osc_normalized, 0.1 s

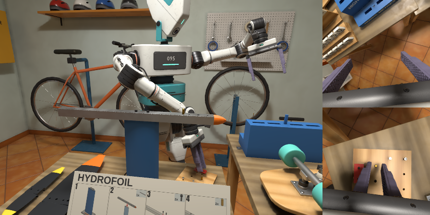R 478 -15 77, 30 16 -94, 46 -89 0, 26. L 457 392 480, 34 8 -94, -80 -50 -33, 128. Base. Camera 1102 -547 588, -86 44 -27, 46 89 1

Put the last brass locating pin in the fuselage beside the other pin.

[0.010, 0.007, -0.059, 0.000, 0.000, 0.000, 0.60, 0.000, 0.000, 0.000, 0.000, 0.000, 0.000, -1.00, 0.000, 0.000, 0.000]
